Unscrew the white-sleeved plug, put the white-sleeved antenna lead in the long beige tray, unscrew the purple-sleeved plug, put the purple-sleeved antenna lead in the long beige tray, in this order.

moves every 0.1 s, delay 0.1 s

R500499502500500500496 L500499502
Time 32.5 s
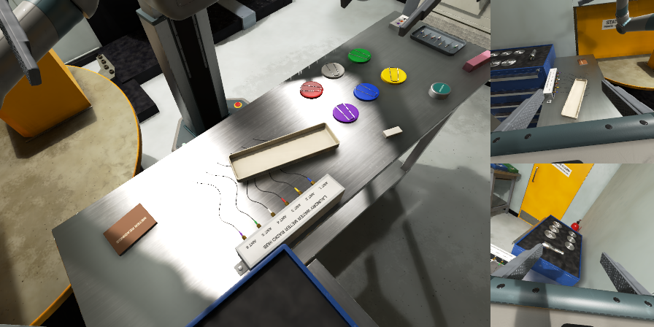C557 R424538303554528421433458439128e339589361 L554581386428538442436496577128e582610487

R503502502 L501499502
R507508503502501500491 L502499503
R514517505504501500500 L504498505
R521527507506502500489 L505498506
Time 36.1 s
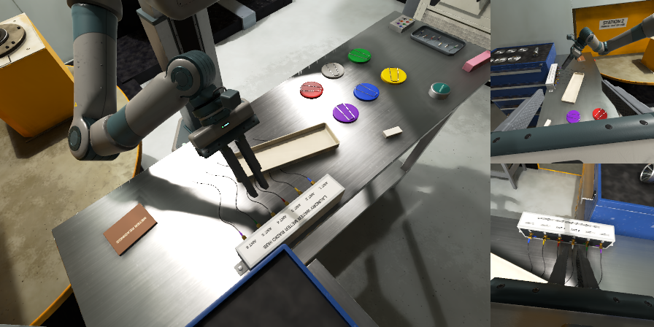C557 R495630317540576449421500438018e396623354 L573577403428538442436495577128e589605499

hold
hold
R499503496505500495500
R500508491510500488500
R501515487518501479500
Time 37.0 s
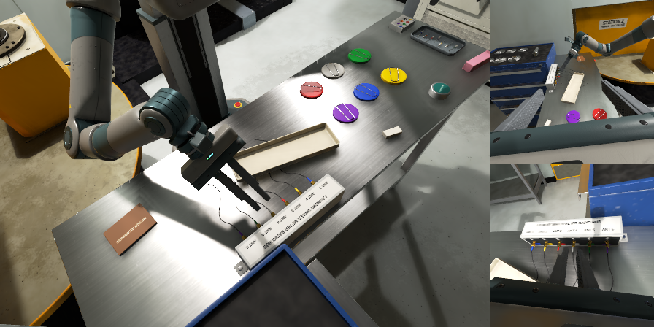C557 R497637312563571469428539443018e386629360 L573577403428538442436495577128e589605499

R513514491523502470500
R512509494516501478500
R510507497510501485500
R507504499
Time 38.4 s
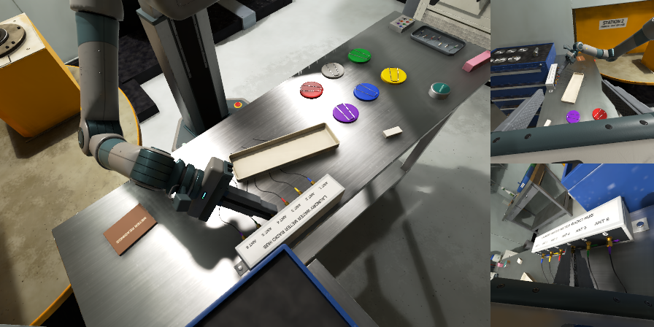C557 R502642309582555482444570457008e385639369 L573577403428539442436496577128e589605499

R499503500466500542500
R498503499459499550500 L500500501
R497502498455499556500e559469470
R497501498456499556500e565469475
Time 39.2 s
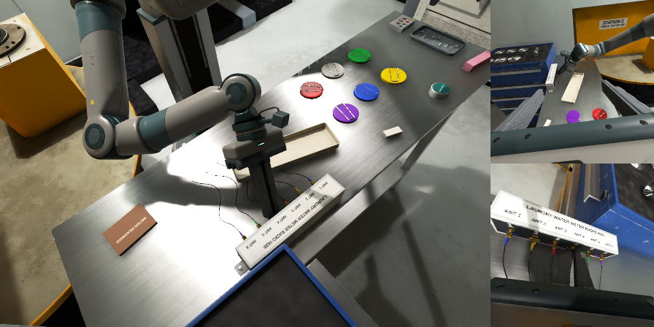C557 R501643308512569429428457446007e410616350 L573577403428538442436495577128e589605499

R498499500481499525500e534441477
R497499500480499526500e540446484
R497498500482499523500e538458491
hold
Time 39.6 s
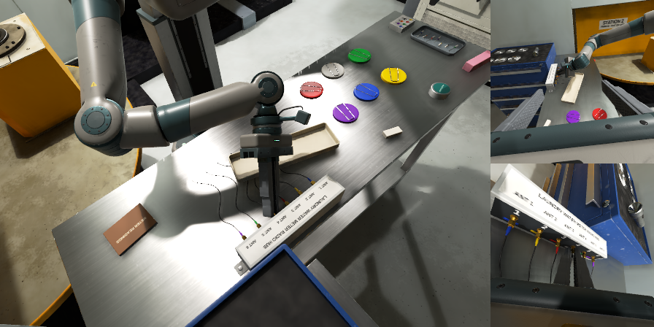C557 R500642308496554416444429458007e421599344 L573577403428538442436495577128e589605499

hold
hold
hold
hold
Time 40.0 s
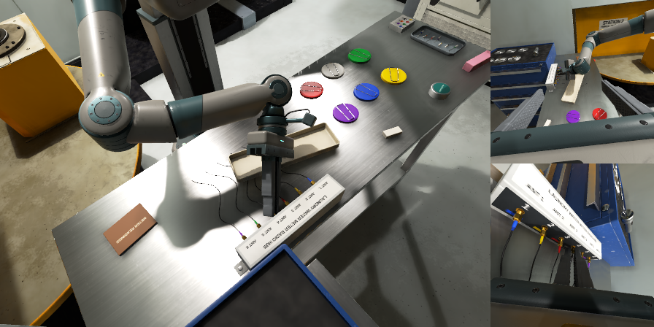C557 R500642308493549413449424461007e424596343 L573577403428538442436496577128e589605499

hold
R499499500502500498510e500494498
R500499500505500494508e495490496
R500500499513500484500e481478490
R501501500521500473500e461475487
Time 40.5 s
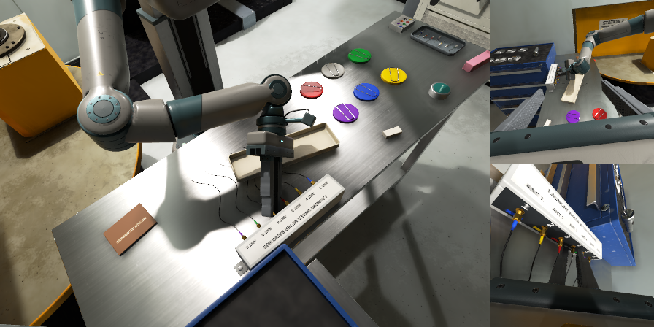C557 R500642308495552415447426459015e422594342 L573577403428538442436495577128e589605499

R501501501531500461500
R501502503539500452500
R502500504543500447500
R502497504545500445500e400505508
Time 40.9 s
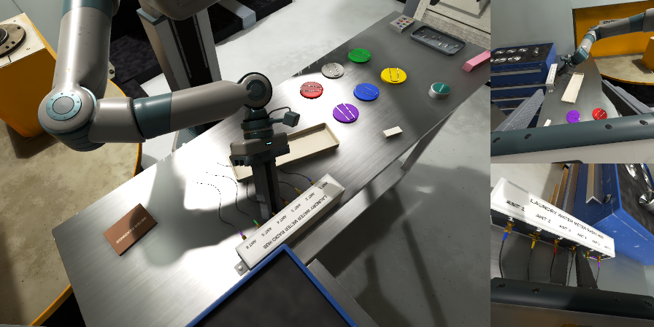C557 R501644308515570430428459444015e407589339 L573577403428538442436495577128e589605499

R503494504544500445500e406505514
R503492503543500445500e417506518
R502491502539500449500e435511519
R501491500533500456500e453515518
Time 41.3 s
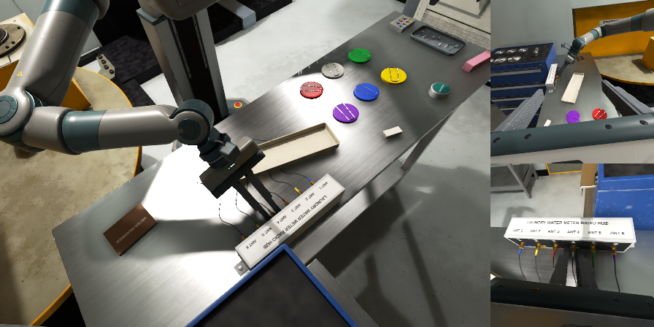C557 R502645310557574465425531442015e379591343 L573577403428538442436496577128e589605499

R499491497525501465500e470518515
R499493496517502476500e484517511
R499495496510502485485e491514508
R500497499504501493500e498510504
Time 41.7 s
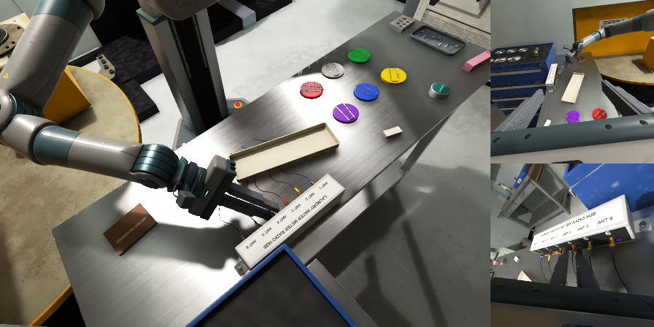C557 R502643310585551485448575460015e365596349 L573577403428539442436495577128e589605499

R500498501500500499500
R499499501495500506500
R499500501489500514500
R499501501482500522500
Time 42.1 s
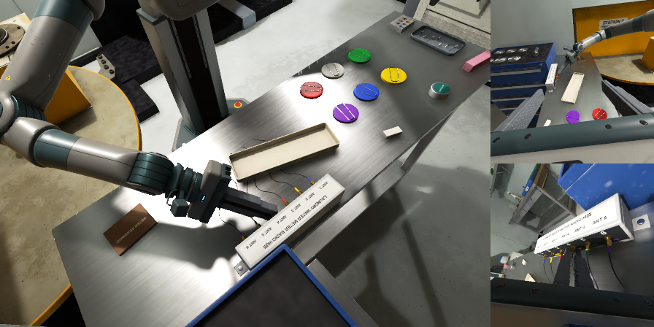C557 R502642309586549486449577461008e365597349 L573577403428539442436495577128e589605499

R498501501475500530500
R498502500469499538500
R497502499464499545500e563492482
R497502499460499550500
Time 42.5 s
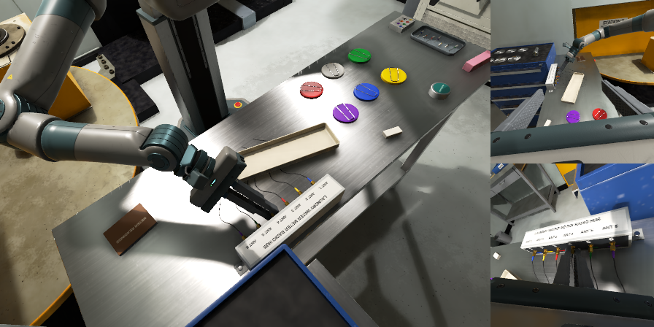C557 R502643309565570469428542445008e377594344 L573577403428539442436496577128e589605499

R496501498457499553500
R496499498456499555500e601494492
R496497499457499555500e601494499
R496497500462499549500e592490504
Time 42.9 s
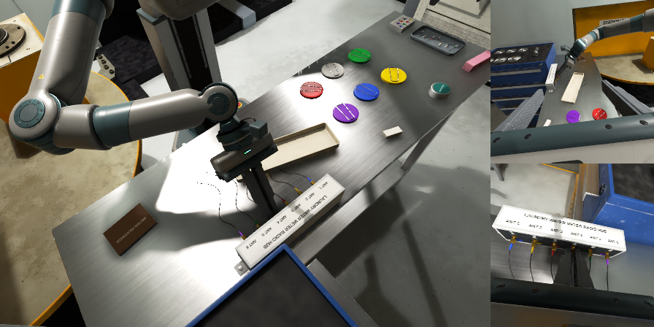C557 R501643308527575439422481441008e398593341 L573577403428538442436496577128e589605499

R497496501469499541500e578483506
R497496501479500528500e555482505
R498497502488500516500e532486503
R498497502
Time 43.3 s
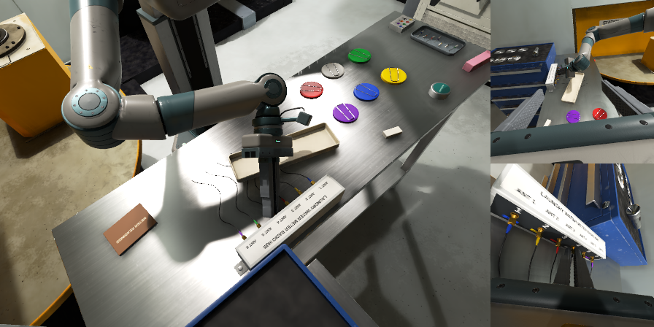C557 R500643308495552415446427459007e425588341 L573577403428538442436495577128e589605499

hold
hold
hold
R499498502501500499510
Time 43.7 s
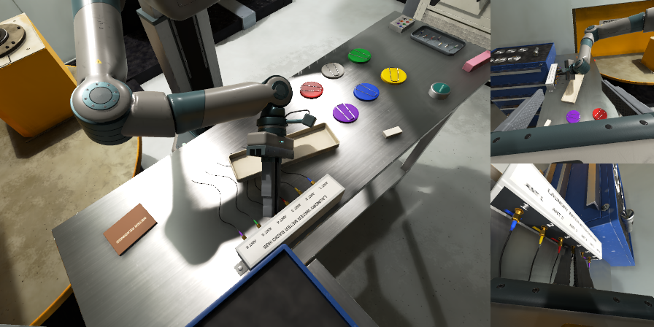C557 R500643308493549413448424461007e426587341 L573577403428538442436495577128e589605499

R500498501505500495508e494493497
R500500500513500485500
R501502500522500473500
R501503501532500461500
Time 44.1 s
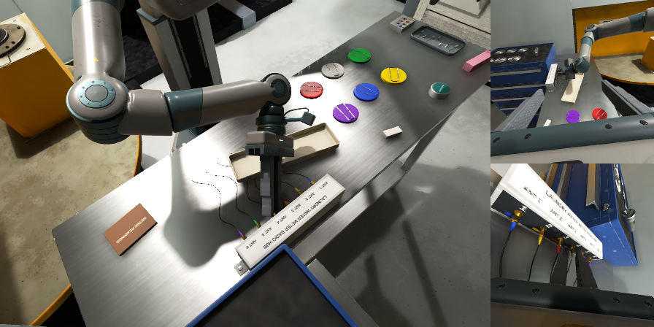C557 R500642308497556417443431456015e420585340 L573577403428538442436495577128e589605500

R501502502539500452500e408501494
R501499503542500447500
R502497504544500445500
R503495505543500445500e406508514
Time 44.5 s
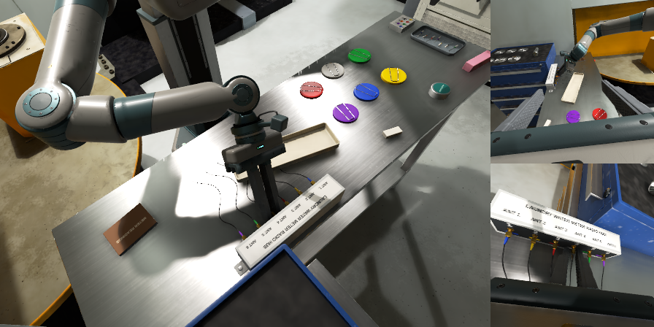C557 R501644308524575439423477441015e400586339 L573577403428538442436495577128e589605499

R503494504542500446500e418510518
R502492502538500450500e436507517
R501491500532500458500e454508515
R500491498525501466500e470510512
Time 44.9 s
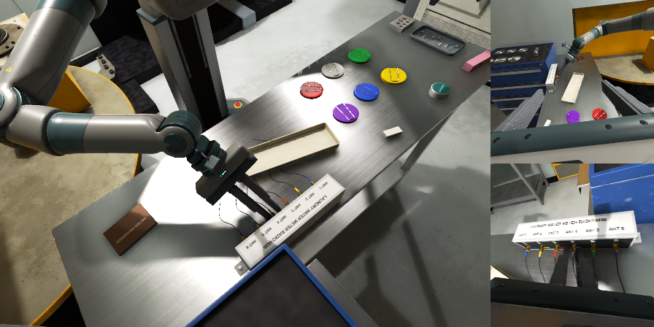C557 R502644310570567475432552448015e370589345 L573577403428538442436495577128e589605499

R499493497517501475500
R499496497511502484485
hold
R500498500502501497500
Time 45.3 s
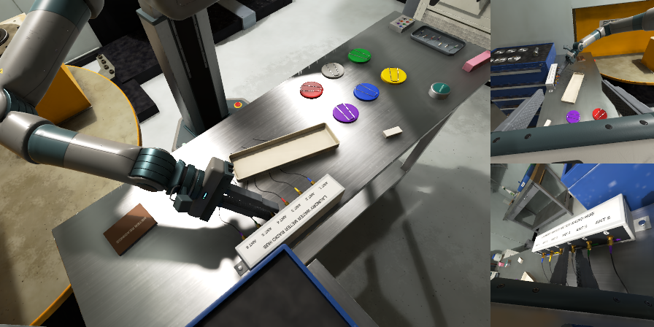C557 R502643309586549486449577461008e365591347 L573577403428539442436495577128e589605499

R499498500497500503500
R499499500492500509500
R499500501485500518500
R499500500479500525500
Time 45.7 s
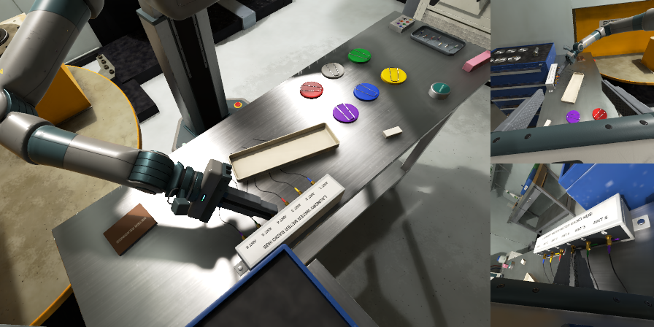C557 R502643309584552484446574459008e367590346 L573577403428539442436495577128e589605499

R498501500473500533500
R498501499468499539500e550491484
R497501499464499545500
R497501498460499550500
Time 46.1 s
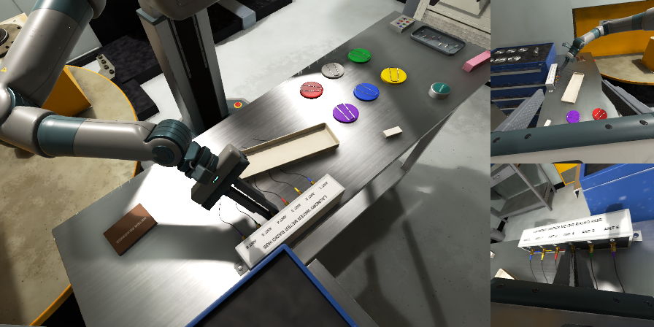C557 R502643309565569469428543445008e374588344 L573577403428539442436495577128e589605499

R496500498457499553500e597491488
R496499498457499554500e605493495
R496498499458499553500e605494503
R496497500464499547500e592489507
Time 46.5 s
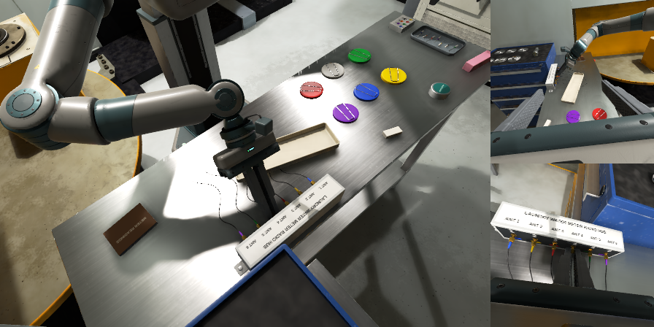C557 R501643308519572433425466443008e409585339 L573577403428538442436496577128e589605499

R497497501471499538500e577482509
R497497501482499525500
R498497501490500514500
hold
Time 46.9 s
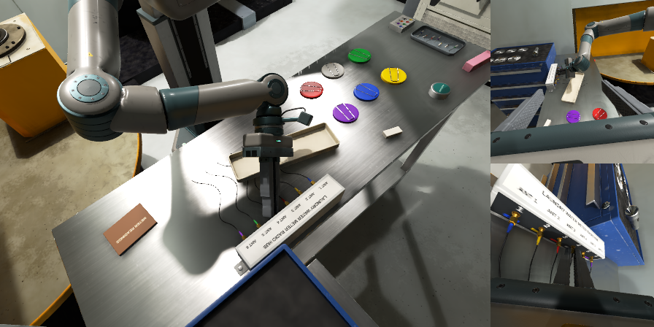C557 R500643308494551414447426459008e427581340 L573577403428538442436495577128e589605499

hold
hold
hold
R499498501502500498510e499495499
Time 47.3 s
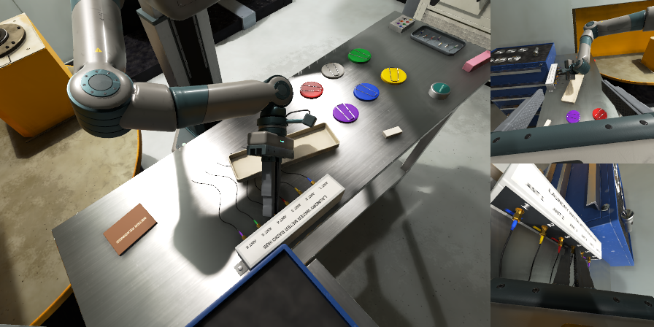C557 R500643308493549413449423461008e429581341 L573577403428538442436495577128e589605499

R500498500505500494507e494489497
R500499500513500484500e475484492
R500502501521500473500
R500503501531500461500
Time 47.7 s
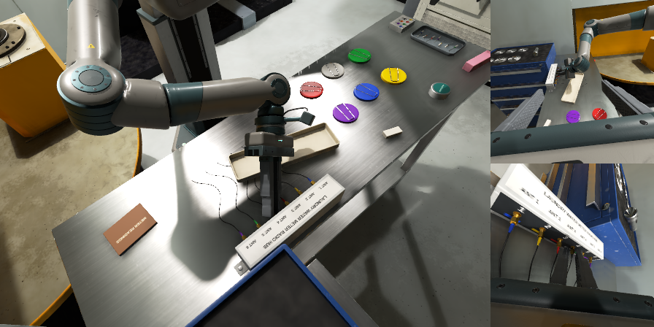C557 R500642308497556417443431456015e427578340 L573577403428538442436495577128e589605500

R501502503539500452500e404502492
R502500503543500447500
R503497504544500445500e394508506
R503495504543500445500
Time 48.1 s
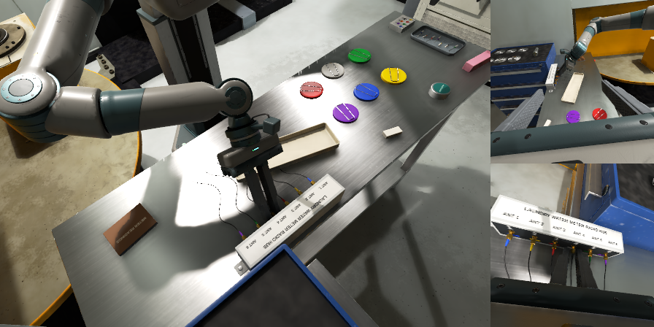C557 R501644308530577443421486440015e401577337 L573577403428538442436496577128e589605499

R503493504542500446500
R502491502537500451500
R501491500530500460500
R500492498523500468500
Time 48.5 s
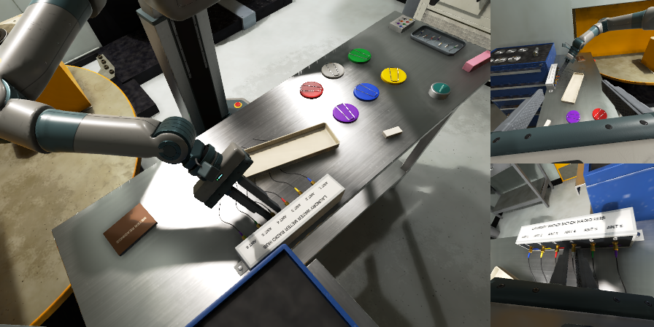C557 R502644310570567475432552448015e375582342 L573577403428539442436495577128e589605499

R500494498517501476500e484512508
R499496498512501483500e490511506
R499497499507501489485e495509504
hold
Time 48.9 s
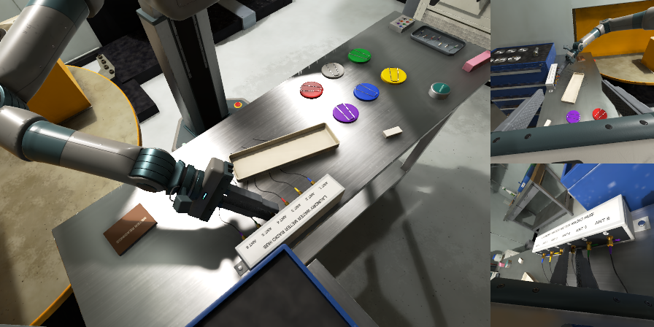C557 R502642309585550486448576460014e367585345 L573577403428538442436495577128e589605499

R500498501499500500500
R499499501495500506500
R499500501490500513500
R499500501484500520500
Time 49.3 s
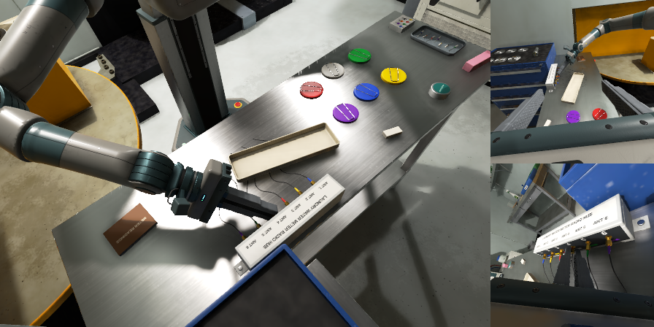C557 R502643309584552484447574459008e367584345 L573577403428539442436495577128e589605499

R499500500479500525500
R498501500473500532500
R497501499468500539500
R497501499463500545500
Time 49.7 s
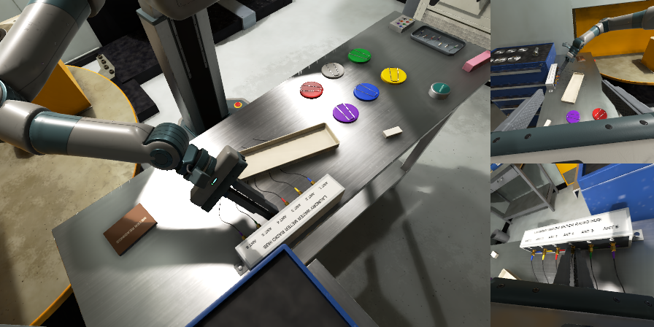C557 R502643309568568471430547446008e372583343 L573577403428539442436495577128e589605499

R497501498460499550500e588488485
R496500498458499553500
R496499498457499555500
R496498499459499553500e609493506
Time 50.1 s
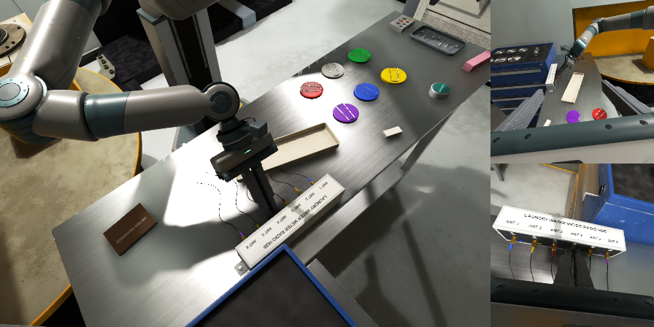C557 R501643308528575440422481441007e395580338 L573577403428538442436496577128e589605499

R496497500465499546500e597487511
R496497501473499535500e579481513
R497497501484499522500
R497498502492499512500
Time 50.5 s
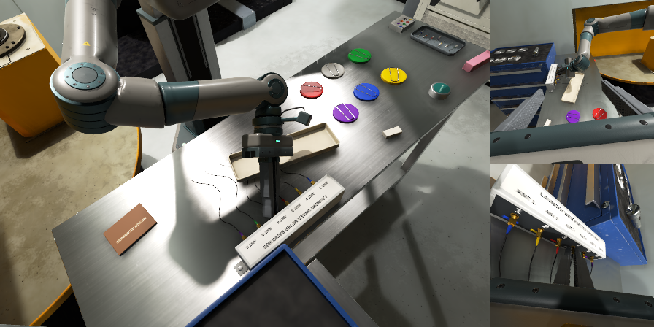C557 R500643308496553415443429458007e425576339 L573577403428538442436495577128e589605499

hold
hold
R498498502
hold
R498498502500500500510
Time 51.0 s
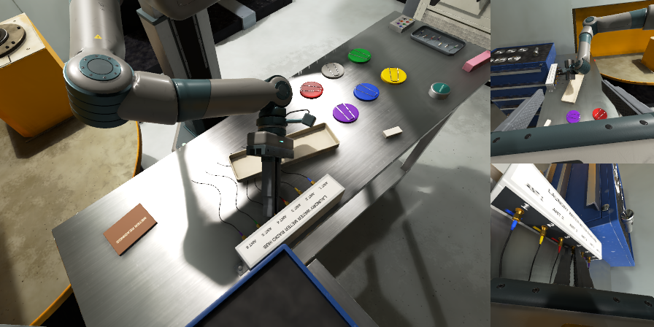C557 R500642308493549413449424461007e431574340 L573577403428538442436495577128e589605500

R499498501502500498508e501496500
R500499501506500493500e493489497
R500501500515500483500e472485492
R501503500524500471500
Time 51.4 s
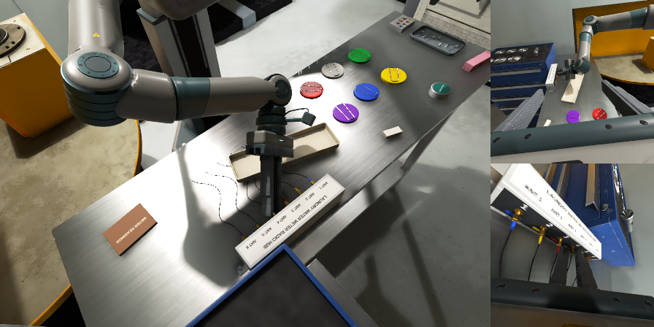C557 R500642308495552415446427458015e429571340 L573577403428538442436496577128e589605500

R501502501534500459500
R501502503540500451500e397506491
R502500504543500446500
R503496504544500445500
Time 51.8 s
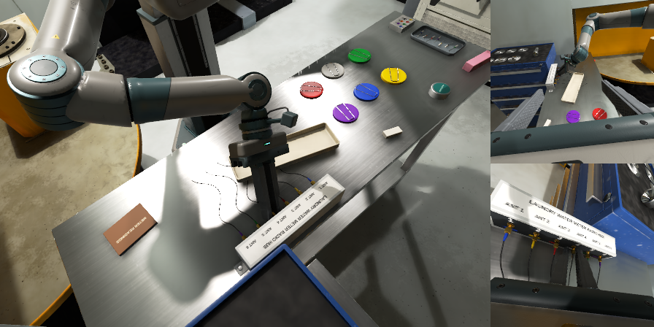C557 R501644308521574436424471442015e401571337 L573577403428538442436495577128e589605500

R503495504543499446500e403519513
R502493503541499447500e420519516
R501492501534500454500e441517515
R500491499526501464500e460513512
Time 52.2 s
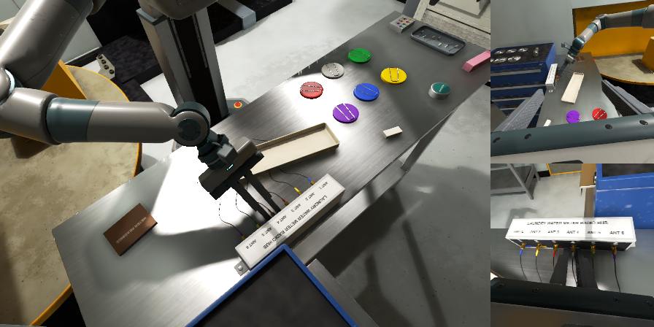C557 R502644310563571470428541445015e375577341 L573577403428538442436495577128e589605500

R500492499519501473500
R500494500515500479500
R500497501512500484500e494507503
R500496499509501487485
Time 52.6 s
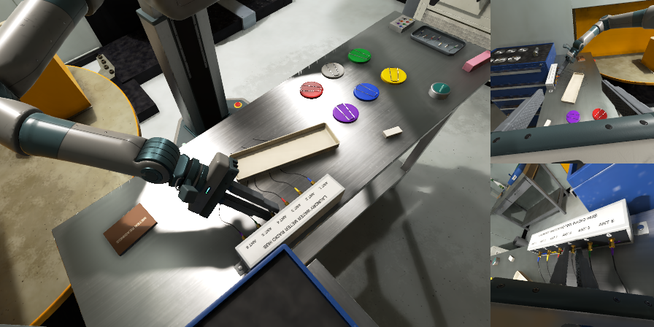C557 R502643310581556482443569456015e369578343 L573577403428539442436495577128e589605499

hold
hold
R500499501499500502500
R499499501495500506500
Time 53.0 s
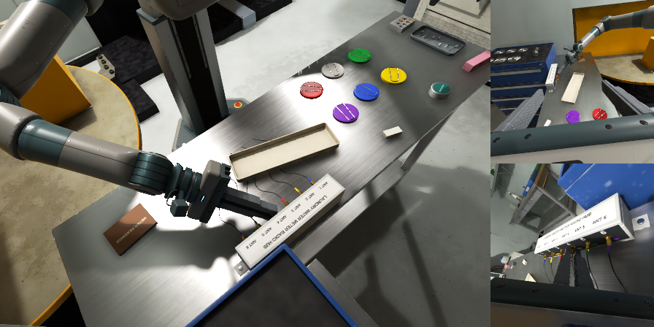C557 R502642309587548486451578462008e367581344 L573577403428539442436495577128e589605499

R499499501491500511500
R499500501486500517500
R499500501482500522500
R499501500477500528500e527492491
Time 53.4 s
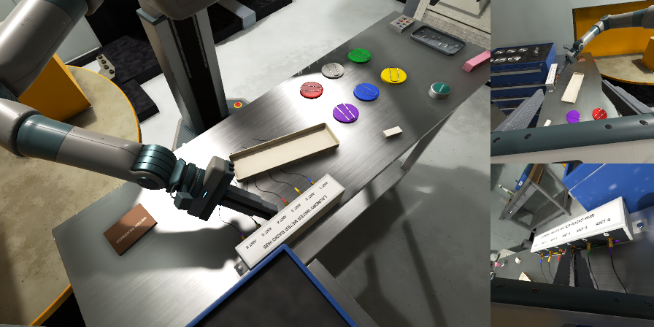C557 R502643309580557481441567455008e370578343 L573577403428539442436495577128e589605499

R498501500471500535500e545486487
R498501499465499542500
R497501498461499549500e585480485
R496500498458499553500e602479489
